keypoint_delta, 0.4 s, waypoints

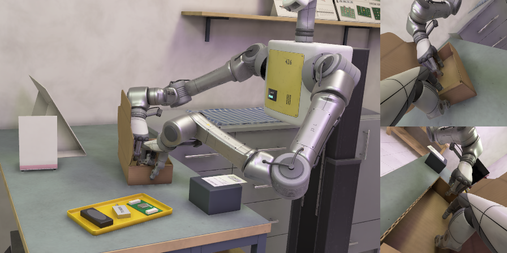R -158 480 1556, -14 99 -4, 24 0 -97, 27, tips 14 21 134, 16 81 135, 7 47 80, -11 43 71. L -102 486 1427, -21 97 9, 52 19 -83, 0, tips 17 -39 132, 19 -58 132, 7 -49 66, -11 -47 60. Base. Camera 522, 1 22 98, 100 -6 0

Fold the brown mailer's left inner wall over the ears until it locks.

R501500504500499499499499499t499500501i500499500m500500500r500500499 L501502503501500499500501499t502473488i504522488m500500501r500500500 B499499500
